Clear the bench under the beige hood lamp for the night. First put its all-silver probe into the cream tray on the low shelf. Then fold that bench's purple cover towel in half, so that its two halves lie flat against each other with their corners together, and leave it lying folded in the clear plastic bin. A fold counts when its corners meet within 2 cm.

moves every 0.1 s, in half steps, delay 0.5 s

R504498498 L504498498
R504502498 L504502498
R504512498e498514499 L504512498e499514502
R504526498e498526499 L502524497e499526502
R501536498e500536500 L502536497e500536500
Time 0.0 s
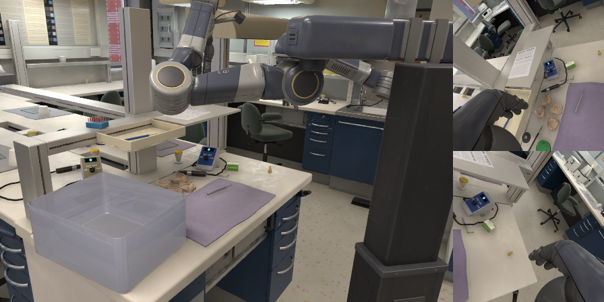C518 R563557577500600500483500598096t515488623i521606624m504606625r487607622l472604602e643532548 L482525521500600500517500402096t515512623i521394624m504394625r487393622l472396602e468524438

R501546498e500544500 L504546498e500546500
R503548499e500548500 L504548498e499550502
R504546498e500546500 L503546499e499546502
R504542498e500544500 L504540498e499542502
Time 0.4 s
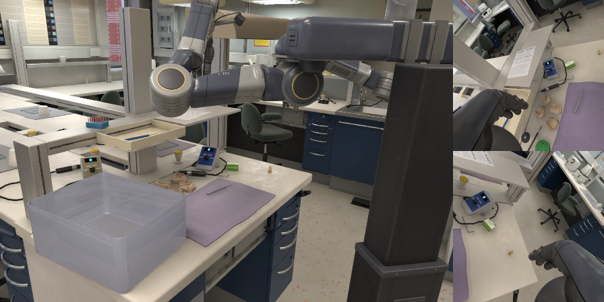C518 R563559577500600500483500598096t515488623i521606624m504606625r487607622l472604602e643533548 L482527521500600500517500402096t515512623i521394624m504394625r487393622l472396602e468525438

R504540498e498542499 L502538497e499542502
R504536498e498538499 L502536497e501538503
R502530497e497532501 L504532498e499532502
R502536497e499538502 L504536498e499538502
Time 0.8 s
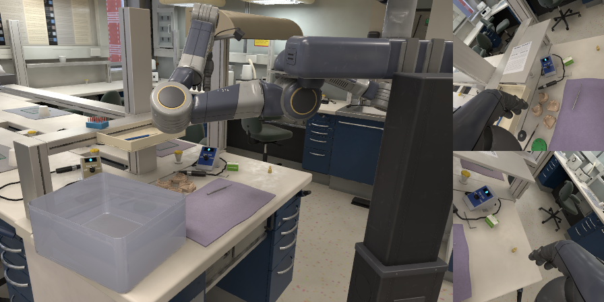C518 R563571577500600500483500598096t515488623i521606624m504606625r487607622l472604602e643545548 L482539521500600500517500402096t515512623i521394624m504394625r487393622l472396602e469537438

R503542499e498544499 L504540498e499544502
R503536499e498538499 L503534499e499536504
R501528498e499530502 L503528499e499530502
R502536497e499536502 L502536497e499538502
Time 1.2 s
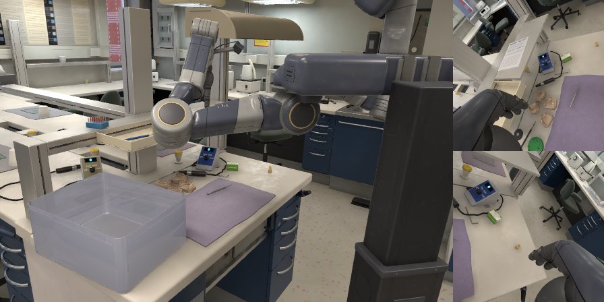C518 R563579577500600500483500598096t515488623i521606624m504606625r487607622l472604602e643553548 L482547521500600500517500402096t515512623i521394624m504394625r487393622l472396602e469546438

R504542498e500544500 L502540497e499544502
R504538498e500542500 L504538498e499540502
R503528499e497534501 L504528498e499532504
R501516498e497522501 L504516498e499520504
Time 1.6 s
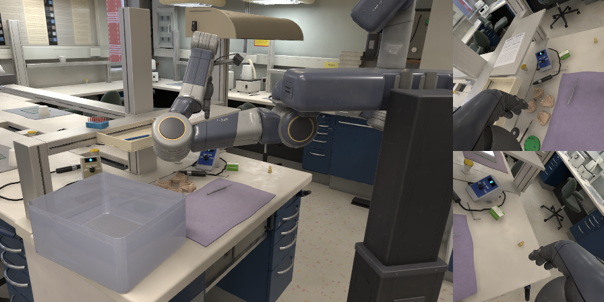C518 R563587577500600500483500598096t515488623i521606624m504606625r487607622l472604602e643562548 L482555521500600500517500402096t515512623i521394624m504394625r487393622l472396602e469554438

R502504497
hold
hold
hold
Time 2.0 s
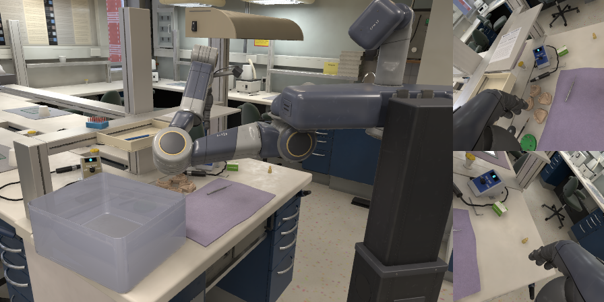C518 R563595577500600500483500598096t515488623i521606624m504606625r487607622l472604602e643569548 L482563521500600500517500402096t515512623i521394624m504394625r487393622l472396602e469561438

hold
hold
Li499500500m500513500r500505501
Li497500500m500539491r500528499l501515506
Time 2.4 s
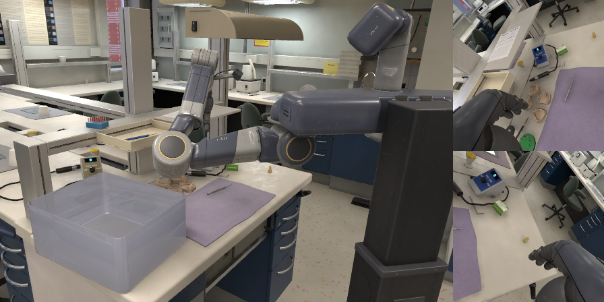C518 R563596577500600500483500598096t515488623i521606624m504606625r487607622l472604602e643571548 L483564521500600500517500402096t515512623i521394624m504394625r487393622l472396602e468563439

Li495500500m501556468r501560477l505546502
Li495500500m502546454r502558452l507563477
Lm502522460r505533448l506546454
Ll504518458
Lr500500489l500500480
Lr500500497l501500496
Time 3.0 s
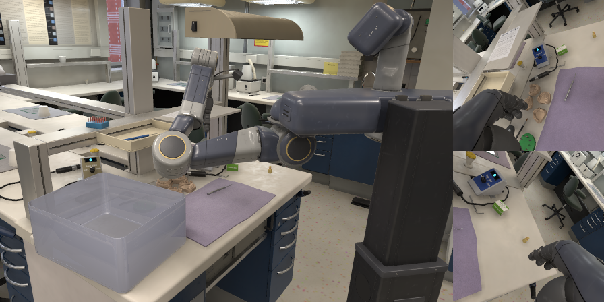C518 R563596577500600500483500598096t515488623i521606624m504606625r487607622l472604602e642571548 L482564521500600500517500402094t515512623i520394624m504411624r487403623l472399604e468563439

Ll501500498
hold
hold
Ll500500499
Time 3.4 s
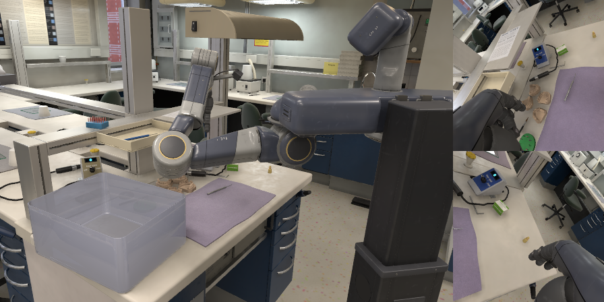C518 R563596577500600500483500598096t515488623i521606624m504606625r487607622l472604602e642571548 L482564521500600500517500402072t515512623i515395624m506456576r490460569l479462566e468563438

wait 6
L506516513500496500500t500498501i500506502
L508536532500492500500t500489501i500516500
L510556553500488500500t500488501i500516498
L513572567502484501500t500487501i500511494
L514578572502482501500i501512483e496520545
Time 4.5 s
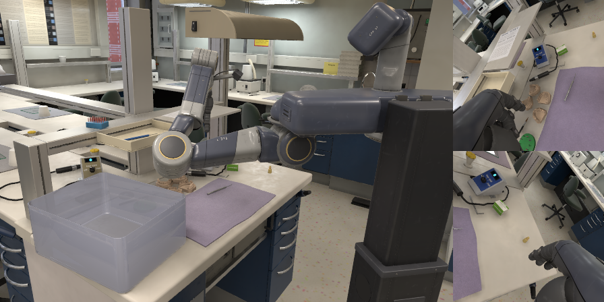C518 R563596577500600500483500598096t515488623i521606624m504606625r487607622l472604602e643571548 L482564521500600500517500402072t515512623i515395624m506456574r490460566l479461560e469563439

L514580572502480501500i501511486e497518548
L514580572502480501500t500500497i501510490
L516580573502482501500t500495493i501509497
L515580575502482501500t501490486i501506500
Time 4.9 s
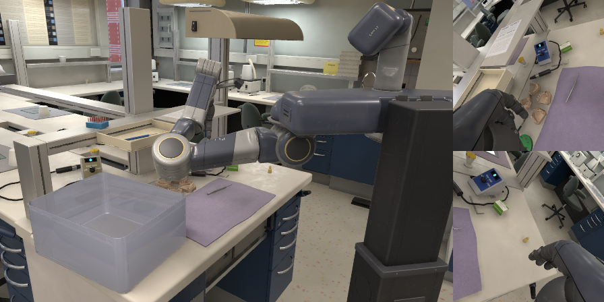C518 R563596577500600500483500598096t515488623i521606624m504606625r487607622l472604602e643571548 L484576532501600500526500403051t515500626i515412622m506456574r490460566l479461560e468567445

L513580574500482500500t500489484i500504500e509524566
L513580574500482500500t500490488
L513580574501480503500t500491494i500501500
L513580574501480503500t500494499
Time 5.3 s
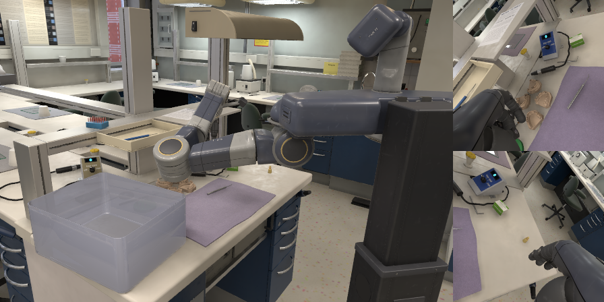C518 R563596577500600500483500598096t515488623i521606624m504606625r487607622l472604602e642572548 L486592546500600500538500407040t515496624i516425608m506456574r490460566l479461560e467571453

L513580574502480501500t500497499i501506498m500500499r500500499l500499499e529526572
L513580574502482501500t500501500i500500499m499500500r499500500e533524570
L513578574502482501500t501499500i500500499m499500500e540526573
L512576573502480501500t501497500i499497501m500500501e546526572
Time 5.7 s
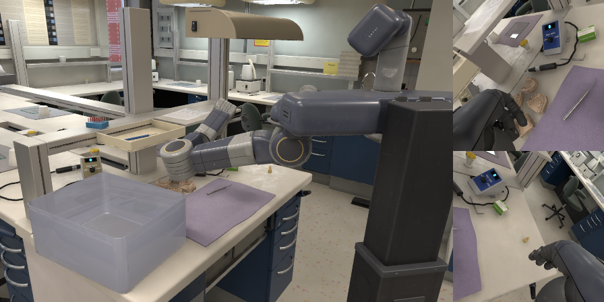C518 R563596577500600500483500598096t515488623i521606624m504606625r487607622l472604602e642571548 L489612564500600499551499414022t516481607i517431608m506456574r490460566l479461560e470578472

L512574568502482501500i500499501e550522569
L510558553502486501500r501500500
L507536533502490501500
L503516514
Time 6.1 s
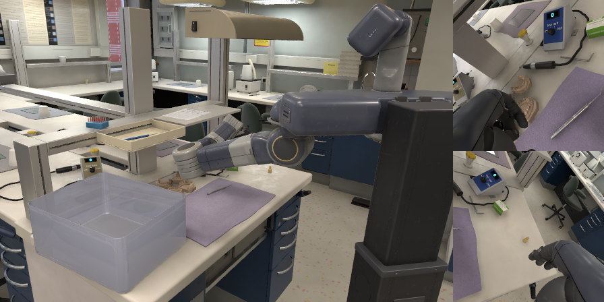C518 R563596577500600500483500598096t515488623i521606624m504606625r487607622l472604602e642571548 L492629581500600499562499422019t516478607i517432607m506456574r490460566l479461559e478584487

hold
hold
hold
hold
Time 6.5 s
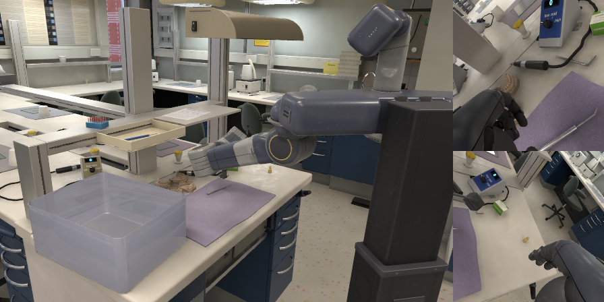C518 R563596577500600500483500598096t515488623i521606624m504606625r487607622l472604602e642571548 L494642593500600499570499429016t517475606i517431608m506456575r490460566l479461559e486587498

hold
hold
L504496498
hold
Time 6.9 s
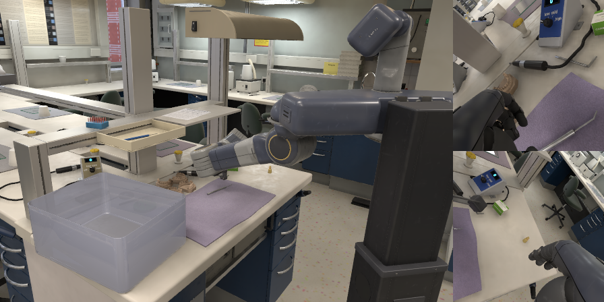C518 R563596577500600500483500598096t515488623i521606624m504606625r487607622l472604602e642571548 L494643593500600500571500429016t517475606i517431608m506456575r491460566l479461559e487588499

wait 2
L501516496
L501536496
L501548496
L501548496
L501544496e509512501
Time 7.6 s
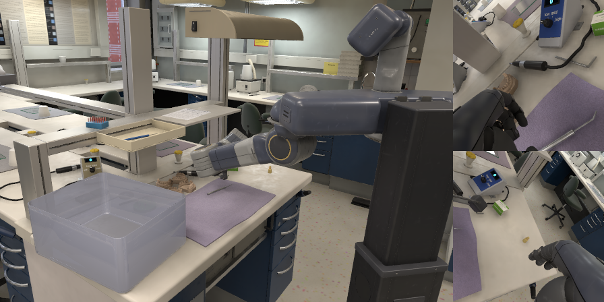C518 R563596577500600500483500598096t515488623i521606624m504606625r487607622l472604602e642571548 L494643593500600500571500429016t517475606i517431608m506456575r491460566l479461559e487588499

L502538497
L501534498
L502530497
L502518497
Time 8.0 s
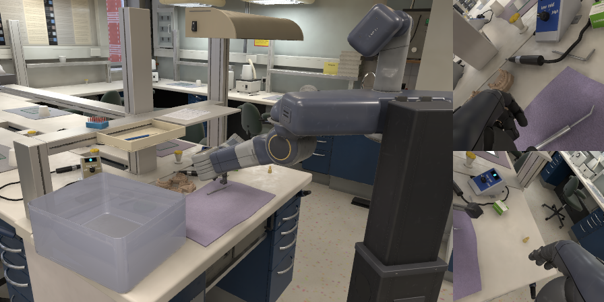C518 R563596577500600500483500598096t515488623i521606624m504606625r487607622l472604602e642571548 L494651593500600500571500429016t517475606i517431608m506456575r491460566l479461559e489592498

hold
hold
hold
L502500497t501496501i500504501
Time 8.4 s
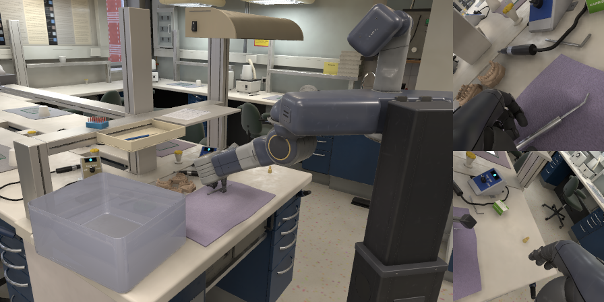C518 R563596577500600500483500598096t515488623i521606624m504606625r487607622l472604602e642571548 L493659593500600500571500429016t517475606i517431608m506456575r491460566l479461559e490594498

L502494497
Li500504501
L502496497t500497500i500505500
Li501505500
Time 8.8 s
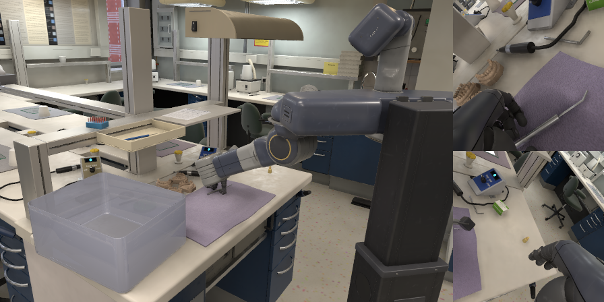C518 R564596576500600500483500598096t515488623i521606624m504606625r487607622l472604602e642571548 L493660593499600500571501429016t517475606i517431607m506456575r491460566l479461559e490595498

Lt500498500i501505500
Lt500497500i501505500
L503498499i500505500
Lt500497500i500505500
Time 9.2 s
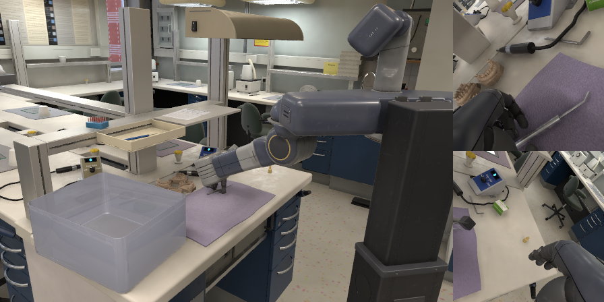C518 R563596577500600500483500598096t515488623i521606624m504606625r487607622l472604602e642572548 L493659593500600500571500429012t517472607i517434608m506456575r491460566l479461559e490594498

Lt500497500i500505500
Lt500497500i501505500
Lt500497500i501505500
Lt500500499i500502499
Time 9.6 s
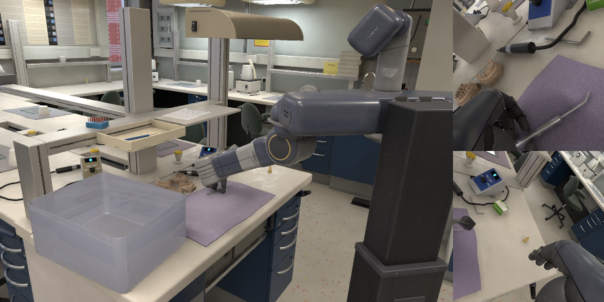C518 R563596577500600500483500598096t515488623i521606624m504606625r487607622l472604602e642571548 L493659592500600500571500429005t517468607i518440608m506456575r491460566l479461559e490594498

Lt501497497i501505497m500500498r500500499l500500499
L502498497t501494497i501507496m500500497r500500497l500500497
L502488497m500500497
L501476498m500500497r500500497l501499497
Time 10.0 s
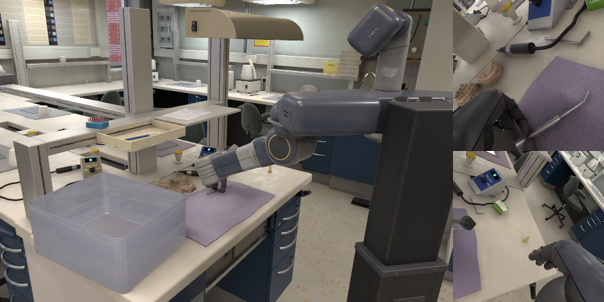C518 R563596577500600500483500598096t515488623i521606624m504606625r487607622l472604602e642571548 L494659593500600500571500429000t517466607i519444609m506456575r491460566l479461559e490594498

L501470498m500500497r500500497l501499498
L502468497m500500497l501499498
L499458494m500500497r500500497l500500498e489480502
L494442491e482472498
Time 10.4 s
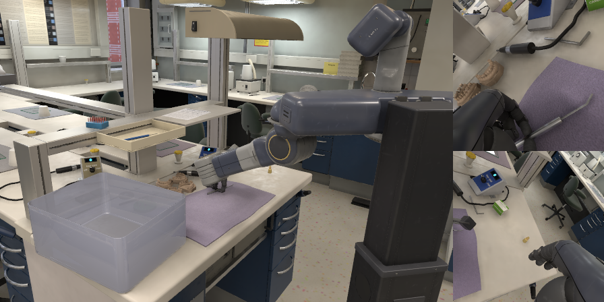C518 R563596577500600500483500598096t515488623i521606624m504606625r487607622l472604602e642571548 L494659592500600500571500429000t518465606i519447608m506456573r491460565l479460558e490594498

L493418486m500500497r499500497l500500498e477466494
L492400483e476462493
L491392482m500500497r500499498l500499498e476456493
L489392481e479454496
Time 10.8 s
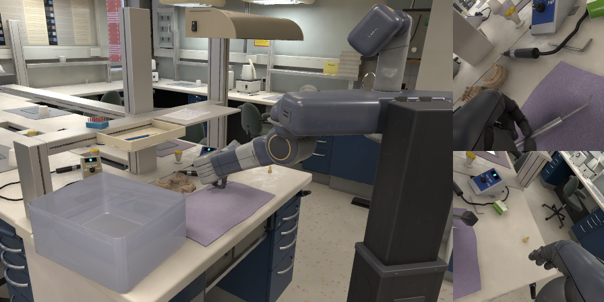C518 R563596577500600500483500598096t515488623i521606624m504606625r487607622l472604602e642571548 L494653592500600500571500429000t518465607i519447608m506456569r491460561l479459555e489593498

L491392482e482452498
R503500499 L491392482m500499498r499498499e484450499
R499508504500492500500 L491392482e487448501
R496518509502482501500 L489392481e490450501
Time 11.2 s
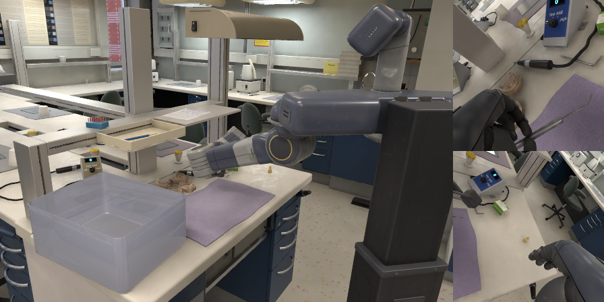C518 R563596577500600500483500598096t515488623i521606624m504606625r487607622l472604602e642572548 L492637590500600500571500429000t518465607i519447608m507456566r490460558l479459552e484586496

R492528516502474501500 L487392479e491446499
R490536522500468500500 L480394479e492446497
R489540524500464500500 L464400478e493450496
R489542524501462503500 L451410477e492452487
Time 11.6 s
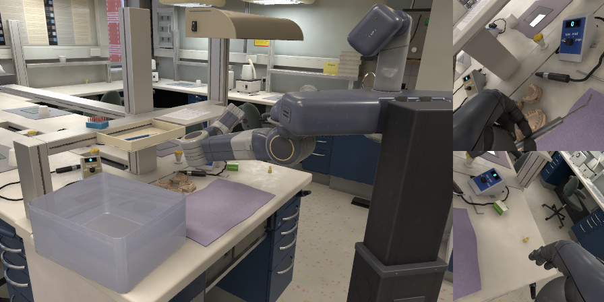C518 R563597577500600500482500598096t515488623i521606624m504606625r487607622l472604602e643572548 L489611586500600500571500429000t518465607i519447608m507456563r490458556l478459551e478573494

R487540523501462503500 L435424475500496500500
R486540524502464501500 L419436474500494500500
R486542524502464501500 L406458475500494500500
R487540523502462501500 L399474478500492500500
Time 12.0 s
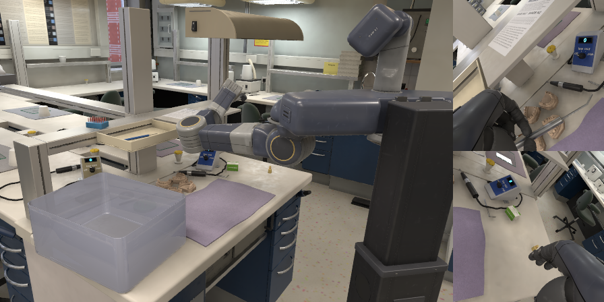C518 R561603581501600500462500592096t515488623i521606624m504606625r487607622l472604602e646576547 L484588582500600500571500429000t518465607i519447608m507455562r490458556l478459551e476561492

R487540523501462503500 L396486479500492500500e493486481
R486540522501464503500 L396494479501494503500
R482540517502464501500 L396500479501492503500
R475544512502468501500 L401504479502492501500
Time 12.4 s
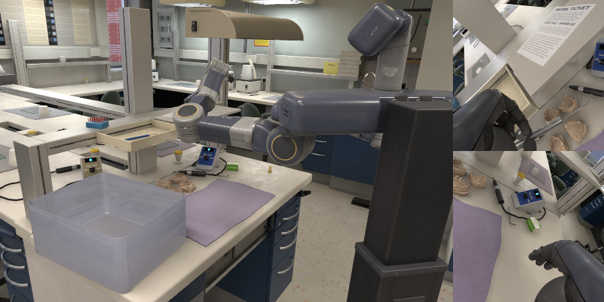C518 R557613587500600500437500578096t515488623i521606624m504606625r487607622l472604602e648581546 L468572577500600500573500431000t518465607i519447608m507455562r490458556l478459551e473555488

R458558505502480501500e453510495 L416518482502494501500
R441570499 L434534487
R432576490 L462550492
R432572486 L484562494e494530491
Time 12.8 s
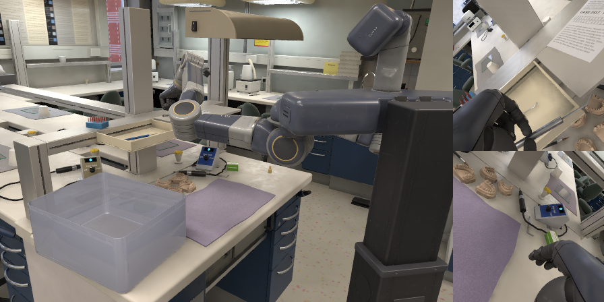C518 R554621592499600500420499560096t515488623i521606624m504606625r487607622l472604602e647584545 L448570573500600499576499435000t518465607i519447608m507455562r490458556l478459551e472553484

R447554486 L498558496
R465536488 L504546498
R486518493 L508526498
L506506499500498500500
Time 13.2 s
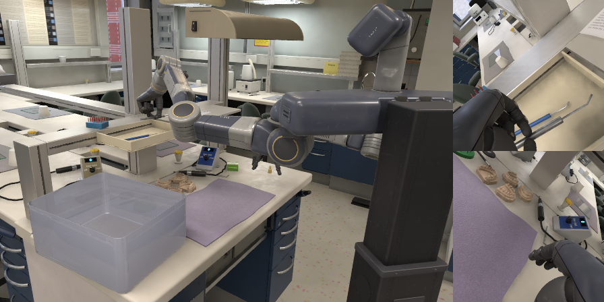C518 R543635593499600500412499547096t515488623i521606624m504606625r487607622l472604602e633588543 L428576570500600500578500438000t518465607i519447608m507455562r490458556l478459551e472556484

hold
L504496498
R501498498
hold
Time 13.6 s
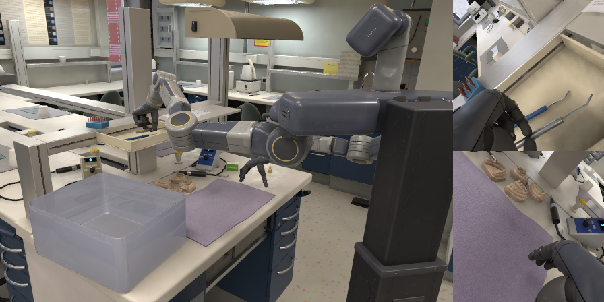C518 R532647591499600500412499547096t515488623i521606624m504606625r487607622l472604602e623589539 L426588569500600500578500438000t518465607i519447608m507455562r490458556l478459551e471562481

L502498497
hold
hold
L502508497
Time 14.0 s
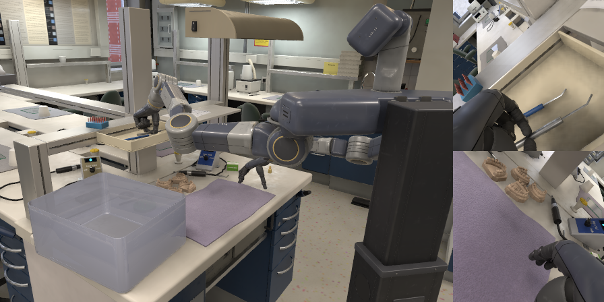C518 R532647591499600501412498547096t515488623i521606624m504606625r487607622l472604602e623589539 L427588569500600500579500439000t518465607i519447608m507455562r490458556l478459551e471561481

L502520497
L502524497
R502498497 L504520498
L504512498
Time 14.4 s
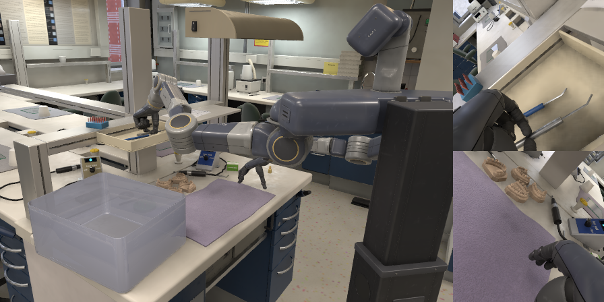C518 R532647591499600501412498547096t515488623i521606624m504606625r487607622l472604602e623589539 L426589569500600500579500439000t518465607i519447608m507455562r490458556l478459551e471561481

hold
hold
hold
Lt500497498i500503498
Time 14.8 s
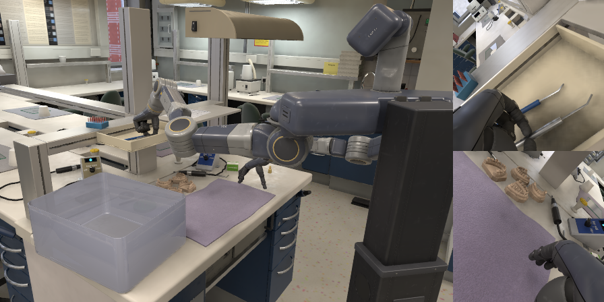C518 R532647591499600501412498547096t515488623i521606624m504606625r487607622l472604602e623589539 L426593569500600500579500439000t517465606i519447608m507455562r490458556l478459551e471564481

Lt500501500i500501500
Lt500502500i500499500
Lt500504501i500497500
Lt500505501i499496499
Lt500508502i499491499m500501503r500501502l500501502
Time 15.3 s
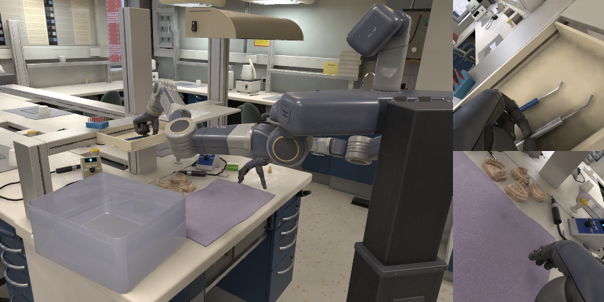C518 R532647591499600501412498547096t515488623i521606624m504606625r487607622l472604602e623589539 L426594569500600499579499439000t517465606i519447608m507455562r490458556l478459551e471565481

Lt500509502i499493500m500501507r501503503l500501504
Lt500508501i500496500m500502507r500501506l500501503
Lt500507500m500501507r500500504l501501505
Lt500507499m500500505r500501503
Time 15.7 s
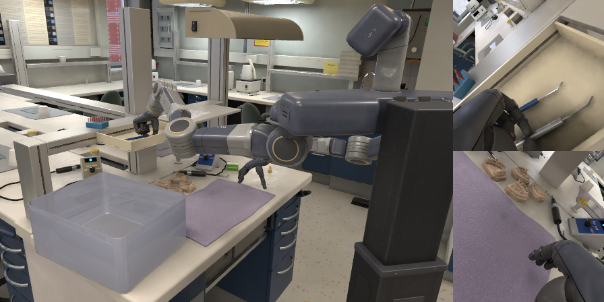C518 R532647591499600501412498547096t515488623i521606624m504606625r487607622l472604602e623589539 L426594569500600499579499439001t517466606i519444609m507455562r490458556l478459551e471565481

R505502496 L509486494r500500502l501501504
R505514496 L510466492t500506500m500499502r500499503l500500502
R503522495 L513440492t500506501r500499503
R506524494 L518422491r500500502l500500501
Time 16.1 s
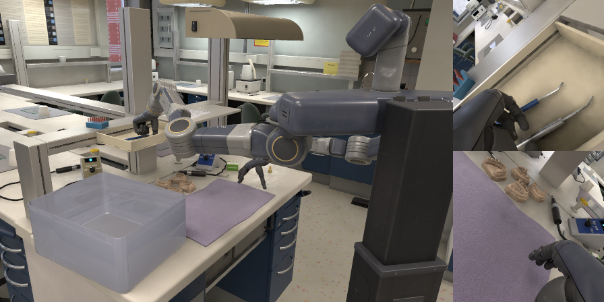C518 R531647592499600501412499547096t515488623i521606624m504606625r487607622l472604602e623589539 L426594570501600499579499439008t517470607i518437608m507457569r490460561l478460555e471564481

R506524494 L519418489t499507501e503454507
R504524498 L513432492t500496499
R501518498 L506458494t500493500
L503484499
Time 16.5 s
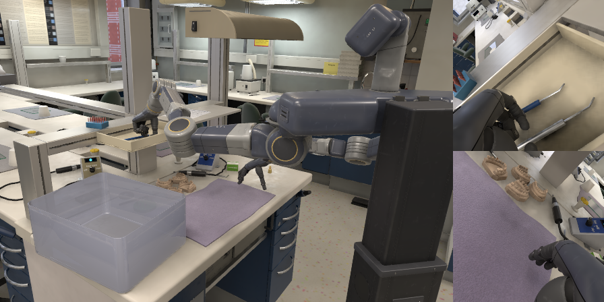C518 R531649592499600501412499547096t515488623i521606624m504606625r487607622l472604602e623590539 L426592569501600499579499439009t518471605i518437608m507457573r490460564l479461559e471563481

hold
R504504498 L503498499
Lt500499500
Rt501502501
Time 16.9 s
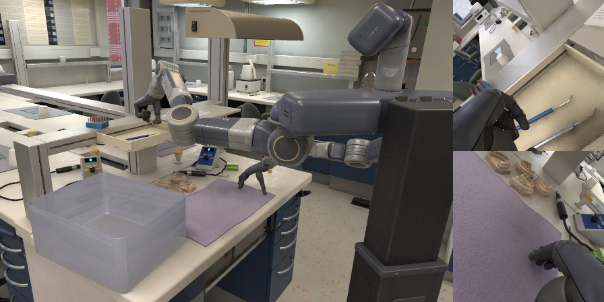C518 R532655591498600501412498547096t515488623i521606624m504606625r487607622l472604602e620592537 L429575567500600500579500439013t517474606i518437608m507456574r490460566l479461560e471554482

Rt501503501m500501500
L504498501
hold
Rt501504501
hold
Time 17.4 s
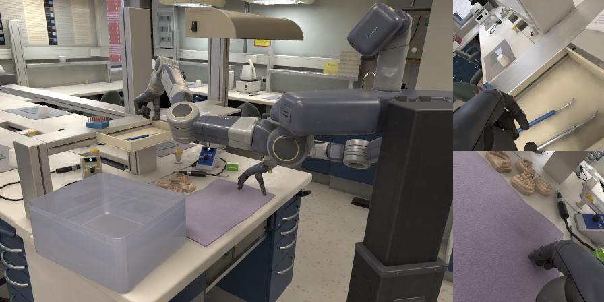C518 R532655591498600501412498547096t515486622i521606624m504606625r487607622l472604602e620592537 L428574568500600500579500439007t518469606i518437608m507456574r490460566l479461560e471554482

hold
Rt501504502
Lt500501501i499499501m500500501
Lt500506508i499492510m499500510r500500503
Rt501504501m500501500 Lt501518517i499476517m498492530r499501521l502504511
Lt499533516i500466514m497464546r497478548l500493536
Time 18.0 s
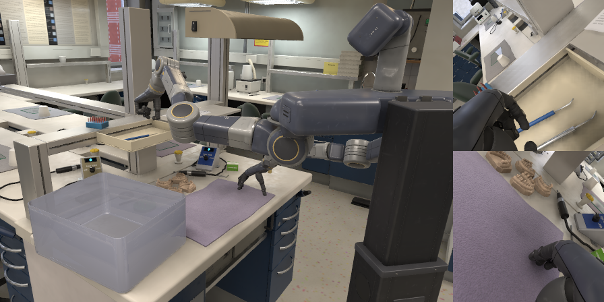C518 R532655591498600501412498547096t515487622i521606624m504606625r487607622l472604602e620592537 L429574568500600500579500439007t518469606i518437608m507456574r490460566l479461560e471554482

Rt501504501 Lt498535508i504471505m498442538r496444551l495462547
Rm500501501 Lt498525500m500448519r498440532l491434529
Rt500504501 Lt498512498i503492498m501471503r500460508l493449508
Lm500489500r501481498l498473495
Lm500496500r500490498l500490495
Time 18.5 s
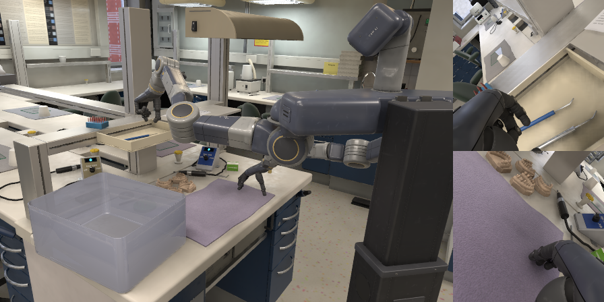C518 R532655591499600501412498547096t515487623i521606624m504606625r487607622l472604602e620592537 L429574568500600500579500439029t518481620i516419623m505454596r490462580l480464567e471554482

Rt500504501 Lr500494499l500493497
R506504499 L503498495500502500500t500490502i500510502m500505500r500505500l500501500
R517504499m500501500 L510498485498510499500t500483502i500517502m500512500r500512500l500507504
R528504502t500503500m500500499 L519500472497518498500r500512500
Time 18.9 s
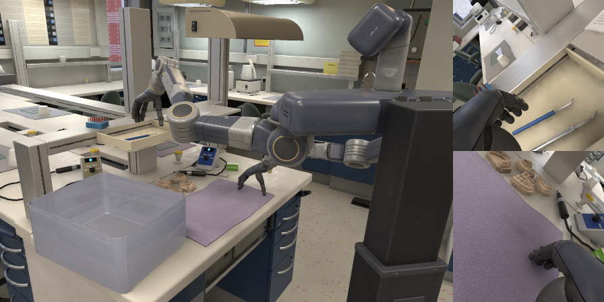C518 R532655591498600501412498547096t515488623i521606624m504607626r487607622l472604602e620592537 L429574568500600500579500439096t515512623i521395624m504395625r487399623l472402605e471554482

R535504502t500502500 L530500455493524496500t500489500i500510500m500511500r500511500
R537504503 L537496445493532493500t500491500i500509500m500512500r500512500l501509503
R538504504t499500500 L539496442493536493500t500489500i500510500m500512500r500512500l501511503
R536504507e524502507 L540498440493536493500t500489500i501510500m500512500r500512500e490512454
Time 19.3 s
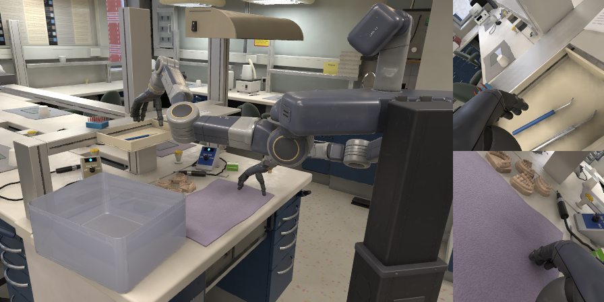C518 R532655591498600501412498547096t516490623i521606624m504608626r487607622l472604602e621592537 L429574567500600499577499436087t515503625i521404626m504399626r487400622l472400604e471554481

R535504516m500498501 L539498442493536493500t500491500i501504500m500511500r500506500l500512500e492508458
R535504526 L536500442493536493500t500499500i500505500m500505500r500505500l500510500
R539504536t498500500 L535502444491534492500t500498500m500504500r500504500l500503500
R537504542m499498500 L534504446490534493500t500498499i500505499l500502500
